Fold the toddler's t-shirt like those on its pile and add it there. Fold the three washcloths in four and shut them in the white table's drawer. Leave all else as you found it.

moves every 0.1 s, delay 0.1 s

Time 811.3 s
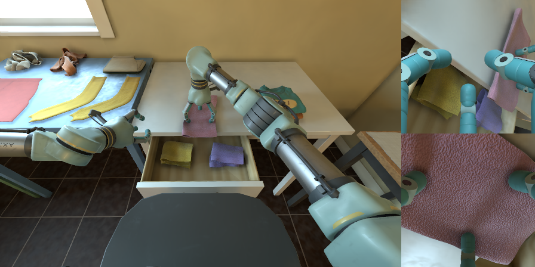C549 R499619378501600500498500400090t500447647i546526647m454526646e541571322 L446606349525557578517418554040t500528647i524486647m476486647e368551283 E500549

hold
Ri501501500
Rt500504500i497499500m504498500
R501496498t500512500i490495500m510494500e501495500 L502499499
R502492498501499501500t500512500 L504499499
R502486498502500501500t500512500i490494500m510494500 L506499499
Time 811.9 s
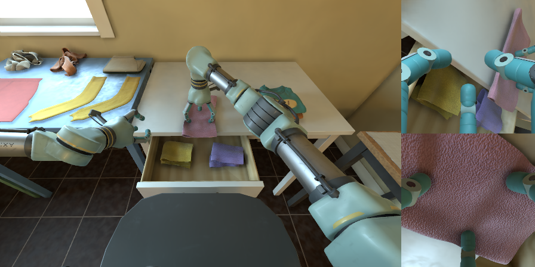C549 R499619377501600500499500400079t500454647i542524647m459524647e542571322 L446606349525557578517418554040t500528647i524486647m476486647e368551283 E500549

R502481497503500500500t500512500i489494500m511494500 L507499498
R502476497503500500500t500512500i489494500m511494500 L509500498
R502475496504500500500t500507500m507496500 L510500498e509498512
R503479495506499501500t500506499i492495498m508496498 L512500498
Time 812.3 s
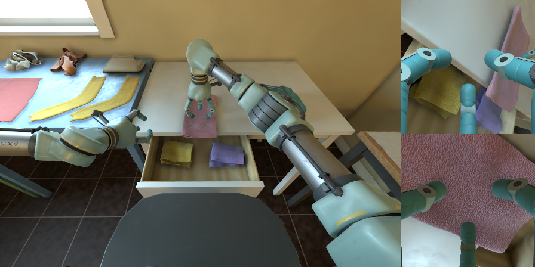C549 R499613377500600503499503400050t500468647i529517647m471517647e544568323 L448606348525557578517418554040t500528647i524486647m476486647e369551285 E500549

R504484493509498501500t500503500i497498500m503498500 L514500498
R507488489512496502500t500504499i495497498m505497498 L516501498
R509490484515495502500t500508497i490494496m510494496 L518501498
R512492479516495503500t500502499i497498499m502499499 L520501498
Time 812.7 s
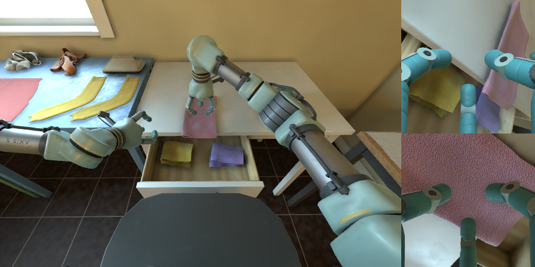C549 R500608375499599514502514401038t500473646i523513646m477513646e552569323 L453607348525557578517418554040t500528647i524486647m476486647e372551290 E500549

R513493476516495503500t500498501i502501501m498501501 L522501498
R514494474516495503500i505503503m495503503 L523501498
R514495472516494502500 L523501498
R515496471516494502500e533521488 L523502498
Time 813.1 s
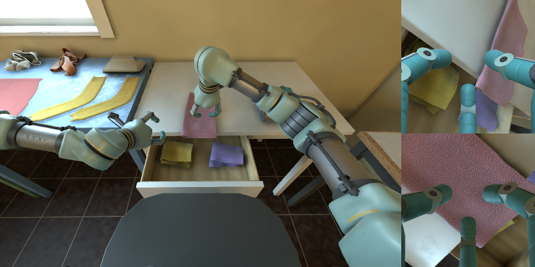C549 R504606368494594534507534406037t500473646i523513646m477513646e566574321 L460607348525557578517418554040t500528647i524486647m476486647e378552296 E500549

R515496471516495502500e530522487 L523502498
R514497473516495503500 L523502498
R512499475516495503500 L523503497
R511504476516495502500 L524504497
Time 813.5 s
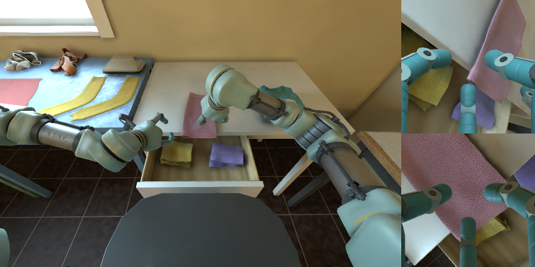C549 R509605359489585551511552415039t500473646i523513647m476514647e577581317 L467609347525557578517418554040t500528647i524486647m476486647e385554304 E500549

R510509475516495502500 L524506497
R510514474516495502500 L525508497
R509517474516495503500 L524510497
R508520477516495503500 L523511497
